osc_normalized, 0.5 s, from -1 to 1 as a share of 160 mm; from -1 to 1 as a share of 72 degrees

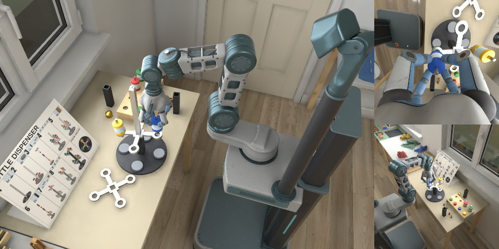R 471 56 264, 0 0 -100, 79 -61 0, 36, tips 0 -27 157, 27 0 157, 0 28 157, -28 0 156. Base. Camera 136 819 1281, 16 -60 -78, -96 -29 2

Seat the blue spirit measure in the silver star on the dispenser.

[0.001, 0.002, -0.216, 0.002, -0.010, 0.000, 0.74, 0.000, 0.000, 0.000, 0.000, 0.000, 0.000, 0.000, 0.000, 0.000, 0.000, 0.000, 0.000, 0.000, 0.000, 0.000]
